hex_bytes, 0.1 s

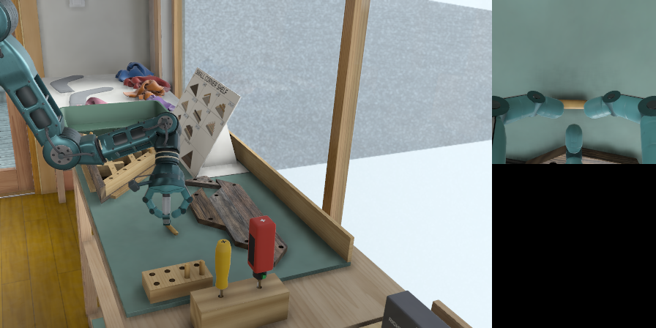R -176 682 1212, 0 100 0, -9 0 100, 25, tips 0 -21 136, 18 10 136, -18 10 137. Base. Camera 725, 2 39 92, 100 -4 0

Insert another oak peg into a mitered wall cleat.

803800863800800800D3E800800800800800800800800800800800800
